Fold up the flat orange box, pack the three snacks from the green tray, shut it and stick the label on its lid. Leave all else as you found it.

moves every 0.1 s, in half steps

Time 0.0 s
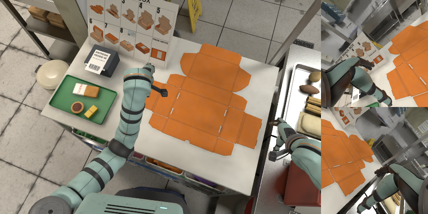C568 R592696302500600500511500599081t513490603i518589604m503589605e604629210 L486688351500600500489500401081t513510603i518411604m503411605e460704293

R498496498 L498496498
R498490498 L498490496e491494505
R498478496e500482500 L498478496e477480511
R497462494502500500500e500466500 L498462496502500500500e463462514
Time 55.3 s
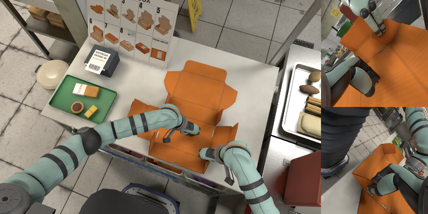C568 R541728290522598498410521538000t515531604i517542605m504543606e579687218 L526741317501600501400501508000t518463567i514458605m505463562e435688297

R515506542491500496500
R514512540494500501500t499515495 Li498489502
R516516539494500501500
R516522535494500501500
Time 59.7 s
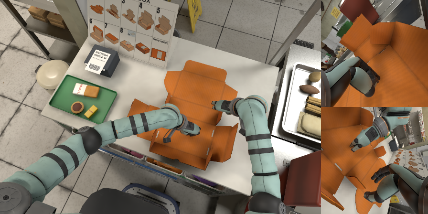C568 R558716336528593524411516542036t513515604i518563605m504563605e570678246 L527741317501600500400501508000t518463567i514459605m505463562e435688297

hold
hold
hold
R497500499 Li498489502
Li498489502
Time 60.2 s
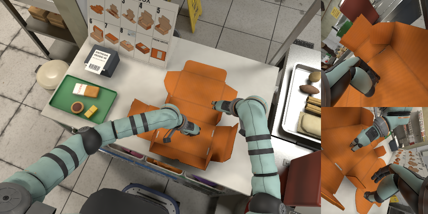C568 R558717336529593525411516542036t513515604i518563605m504563605e570678246 L527741317501600500400501508000t518463567i514459605m505463562e435688297

hold
Li498488502
Li498488502
Li498488502
R500508500
R501526502500498500500 Li498487502
R501540502 Li498487502
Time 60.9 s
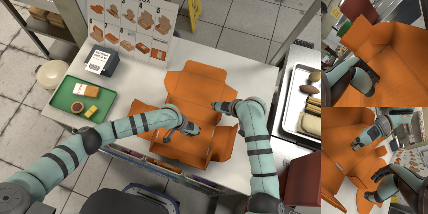C568 R558719336528593525411516542036t513515604i518563605m504563605e569679246 L526741317501600500400501508000t518463567i514459605m505463562e435688297

R501544502 Li498487502
R499544503500498500500 Li498487502
R501542502
R500532500 Li498487502
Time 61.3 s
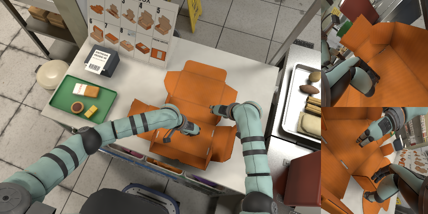C568 R558729336528593525410516541036t513515604i518563605m504563605e566682246 L526741317501600500400501508000t518463567i514459605m505463562e435688297

R500514500 Li498486502
Li498486502
Li498486502
Li498486502
Rt500505500i500496500m500495500 Li498486502
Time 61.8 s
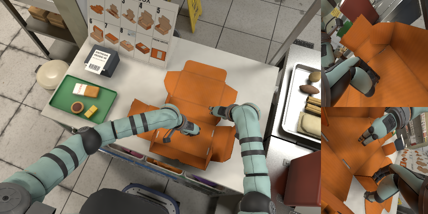C568 R558731336528593525410516541035t513515604i518563605m504563605e565683246 L526741317501600500400501508000t518463567i514458605m505463562e435688297

Li498486502
Ri500496500m500495500
Rt500503500i500496500m500495500
Rt500503500i500496500m500495500 Li498485502
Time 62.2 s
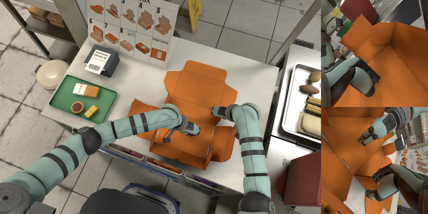C568 R558731336528593525410516541024t513520604i518558605m504556605e565683246 L526741317501600500400501508000t518463567i514458605m505463562e435688297

Ri500496500m500495500 Li498485502
Rt500503500i500496500m500495500 Li498485502
Rt500503500i500496500m500495500 Li498485502
Rt500503500i500496500m500495500
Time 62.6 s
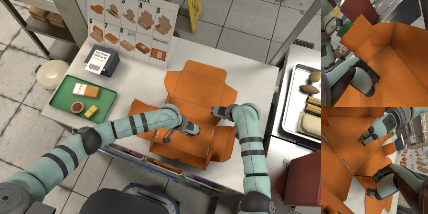C568 R558731336528593525410516541017t513523604i518553605m504551605e565683246 L526741317501600500400501508000t518463567i514458605m505463562e435688297

Rt500503500i500496500m500495500
Rt500503500i500496500m500495500
Rt500504500i500496500m500495500
Rt500504500i500495500m500495499
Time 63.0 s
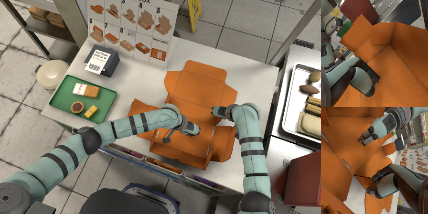C568 R558731336528593525410516541006t513527604i518548605m504544606e565683246 L526741317501600500400501508000t518463567i514458605m505463562e435688297

Rt500504500i500495500
Rt500504500i500495500m500498500
Rt500502499i500499499m500499499
Rt500508497i499496497m500497498
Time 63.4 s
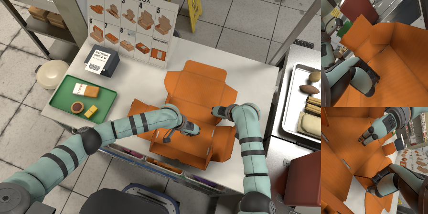C568 R558731336528593525410516541002t513529604i518544605m504543605e565683246 L526741317501600500400501508000t518463567i514458605m505463562e435688297

Rt501513495i499493496m500495497
Rt501514495i499493497m500494497
hold
Ri500493497
Rm501493497
Rt501513495
hold
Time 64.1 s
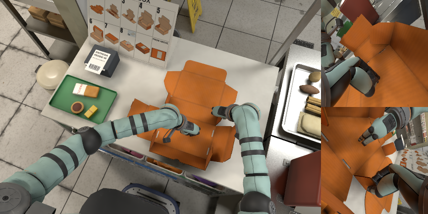C568 R558731336528593525410516541000t513531604i518542604m504543605e565683246 L526741317501600500400501508000t518463567i514458605m505463562e435688297

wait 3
R502498499
hold
hold
R497490486495500498500
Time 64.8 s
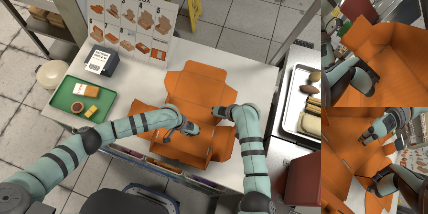C568 R558731336528593525410516541000t513531604i518542604m504543605e565683246 L526741317501600500400501508000t518463567i514458605m505463562e435688297

R492484472492502497500
R490484467490502498500
R488488464488502499500e509506482
R487494462488502499500t503514495
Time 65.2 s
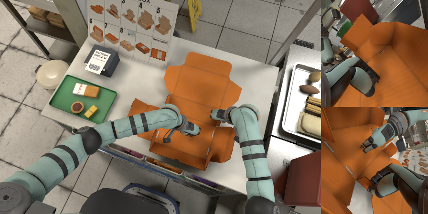C568 R556728330530594519411520541000t512531604i518542604m504543605e568684243 L526741316501600500400501508000t518463567i514458605m505463562e435688297

R487500462488500499500
R487506462489500501500 Li497486502
R490512463490500503500
R490518464490500503500
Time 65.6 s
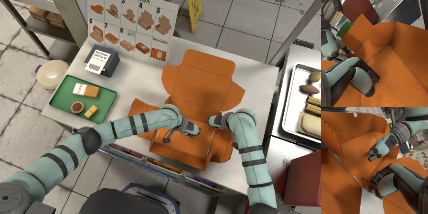C568 R553729322529595513411522539000t511530604i518541604m504542605e570685238 L526741316501600500400501508000t518463567i514458605m505463562e435688296

R491524466490502503500t505515495i499495498
R492528468488502504500
R495530473490500503500
R497522486494500501500
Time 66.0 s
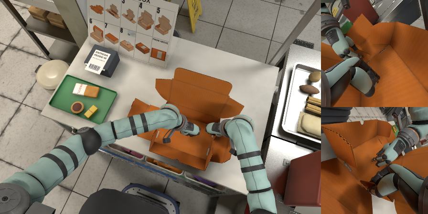C568 R551734316528596507410523538000t512530604i518541604m504542605e570687235 L526741316501600500400501508000t518463567i514458605m505463562e436688296

hold
hold
R504504498
hold
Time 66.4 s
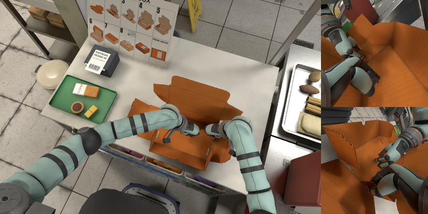C568 R550735315528596506410523538000t512530604i518541604m504542605e570687235 L526741316501600500400501508000t518463567i514458605m505463562e436688296

Rt505515494 L496516502
L496514502
hold
L496512502
L496510502
hold
L499508503
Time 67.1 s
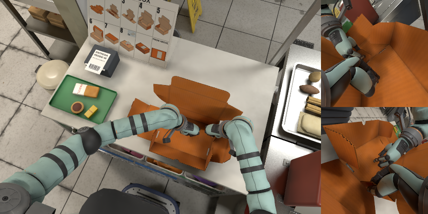C568 R550735315527596506410523538000t513530604i518541604m504542605e570687235 L526741316501600500400501508000t518463567i514457605m505463562e435688297

L499504503
L498488501i498488501
L498468501i498490501
L500438500i500503499
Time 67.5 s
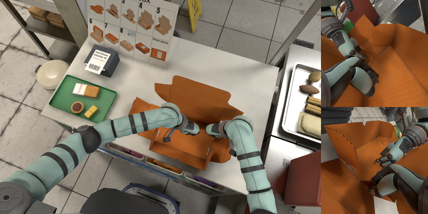C568 R551735315527596506410523538000t513530604i518541604m504542604e571687235 L526739317500600500400500508000t518463567i513450607m505463562e434687298

L497416499i501507498
L495410498499498498500i501508498
L491420500495496496500
L479446502490488489500i500501500
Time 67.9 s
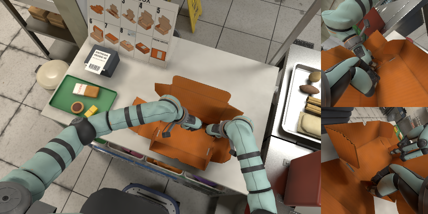C568 R551735315527596506410523538000t513530604i518541604m504542605e571687235 L525720317502600499400502506000t518463567i514460605m505463562e431682303

Ri499496499 L465472502486482482500
L459484503482478478500
L457488504481476476500
L458488506483476475500
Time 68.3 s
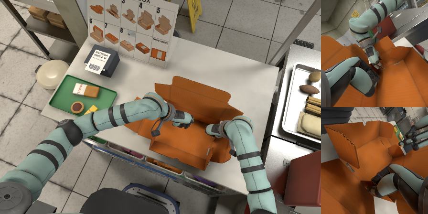C568 R551735315527596506410523538000t513530604i517542604m504542605e571687235 L519716317515598490401515492000t518463567i514460605m505463562e418688302

L458490506483476475500
L459490503482476478500
L459490503482476478500
L459488503484476477500
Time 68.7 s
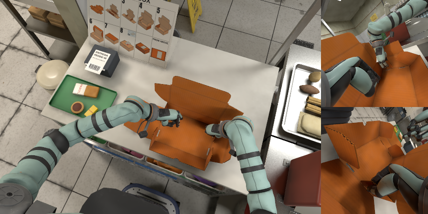C568 R551735315527596506410523538000t513530604i517542604m504542605e571687235 L510713319537591482410531468000t518463567i514460605m505463562e405695296

L459488503483476475500
L459490503481476476500
L459490503482476478500
L461490502484476477500
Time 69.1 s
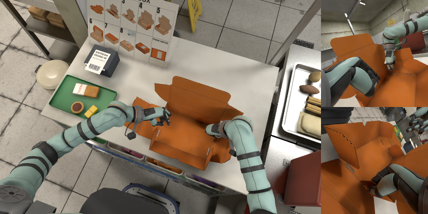C568 R551735315527596506410523538000t513530604i517542604m504542605e571687235 L501710320556580479424540448000t518463567i514460605m505463562e395701286

L461490502484476477500e471530441
L460490501483476475500
R501502497 L464490501484478477500
L479494499491486487500
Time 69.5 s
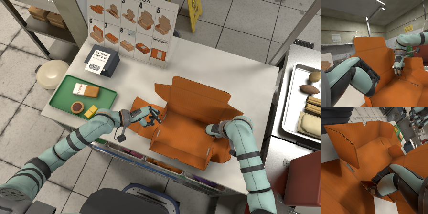C568 R551735315527596506410523538000t513530604i517542604m504542605e571687235 L493708320573566481442544431000t518463567i514460605m505463562e388706273

L493498499
hold
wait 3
Lt500500502i500497501m500500501
Lt499501513i499485503m500499510
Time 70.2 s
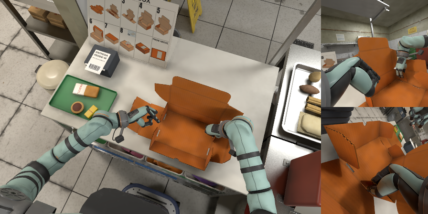C568 R550735315528596506410523538000t513530604i517542604m504542605e570687235 L492708321574564482445544429000t518463568i514459605m505463563e388707272

Lt497515531i500469503m499488529
Lt495538534i502461500m498469539
Rt503516494 Lt496543523i503464497m499452531
Lt498533507i503477496m500464514
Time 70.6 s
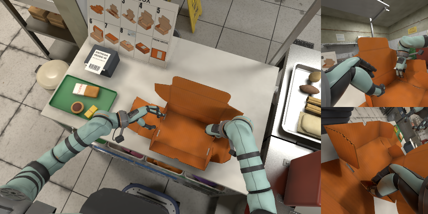C568 R550735315528596506410523538000t513530604i517542604m504542605e570687235 L492708321574564482445544429051t514493605i515423607m503436603e388707272

Lt499517499i502488497m500478502
Lt500507498m500489499
hold
hold
